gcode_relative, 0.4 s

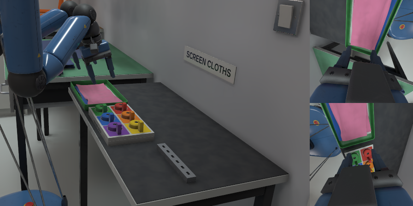R 349 -11 130, 29 0 -96, 96 0 29, 60. L 345 235 120, 29 0 -96, -96 0 -29, 60. Base. Camera 31 -1161 472, 39 85 -34, 92 -39 7

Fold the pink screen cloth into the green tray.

T1 G91 G1 X0.3 Y0.0 Z-0.1
T2 G91 G1 X0.4 Y0.1 Z0.8
M100 (base) -16.0 0.0 0.0
